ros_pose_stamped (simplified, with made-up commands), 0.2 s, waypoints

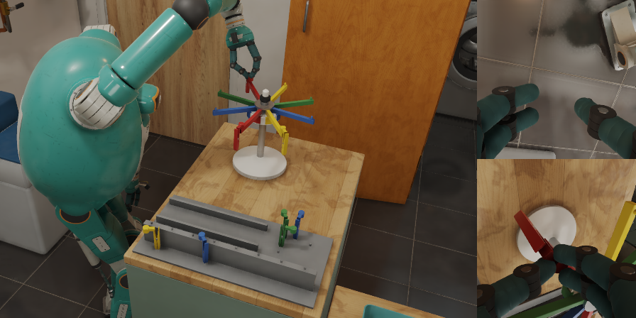R 477 9 1141, 24 -43 -87, 81 -41 43, 0, tips 0 -9 143, 12 5 145, -12 9 145. L 67 331 372, -7 -6 -100, -36 -93 9, 30, tips 0 24 146, 12 -23 147, -12 -23 147. Base. Camera 132 -1375 1829, 19 79 -58, 98 -20 5
right_pose: {position: {x: 0.4765, y: 0.0089, z: 1.1405}, orientation: {x: 0.840, y: 0.478, z: -0.005, w: 0.256}}
right_gripper: {position: 0.0000}
right_thumb: {thumb_x: 0.0000, thumb_y: -0.0092, thumb_z: 0.1431}
right_index: {index_x: 0.0115, index_y: 0.0049, index_z: 0.1454}
right_middle: {middle_x: -0.0115, middle_y: 0.0088, middle_z: 0.1454}
left_pose: {position: {x: 0.0665, y: 0.3311, z: 0.3720}, orientation: {x: 0.982, y: -0.185, z: -0.030, w: 0.038}}
left_gripper: {position: 0.0297}
left_thumb: {thumb_x: 0.0000, thumb_y: 0.0240, thumb_z: 0.1458}
left_index: {index_x: 0.0115, index_y: -0.0227, index_z: 0.1467}
left_middle: {middle_x: -0.0115, middle_y: -0.0227, middle_z: 0.1467}
base: {forward: 0.0000, left: 0.0000, turn_left: 0.000}

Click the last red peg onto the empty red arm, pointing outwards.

right_pose: {position: {x: 0.4765, y: 0.0089, z: 1.1370}, orientation: {x: 0.840, y: 0.478, z: -0.005, w: 0.256}}
right_thumb: {thumb_x: 0.0000, thumb_y: 0.0149, thumb_z: 0.1291}
right_index: {index_x: 0.0115, index_y: -0.0230, index_z: 0.1265}
right_middle: {middle_x: -0.0115, middle_y: -0.0098, middle_z: 0.1361}
left_pose: {position: {x: 0.0666, y: 0.3313, z: 0.3721}, orientation: {x: 0.982, y: -0.185, z: -0.030, w: 0.037}}
left_gripper: {position: 0.0305}
left_index: {index_x: 0.0115, index_y: -0.0226, index_z: 0.1470}
left_middle: {middle_x: -0.0115, middle_y: -0.0226, middle_z: 0.1470}
